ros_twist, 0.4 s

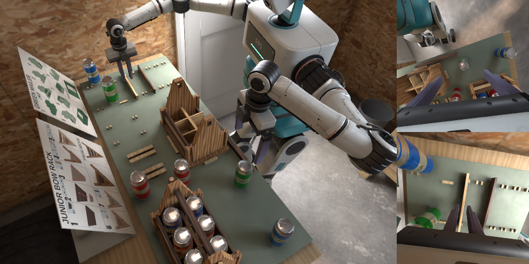R 614 -357 76, 0 1 -100, -98 -19 0, 24. L 319 314 276, 0 0 -100, 0 100 0, 128. Base. Camera 631 749 967, -20 -59 -78, -95 32 0

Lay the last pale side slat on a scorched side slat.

right_twist: {linear: {x: -0.003, y: 0.001, z: -0.044}, angular: {x: -0.02, y: 0.01, z: 0.00}}
right_gripper: {position: 0.024}
left_twist: {linear: {x: 0.000, y: 0.000, z: 0.000}, angular: {x: 0.00, y: 0.00, z: 0.00}}
left_gripper: {position: 0.128}
cmd_vel: {linear: {x: 0.000, y: 0.000}, angular: {z: 0.000}}
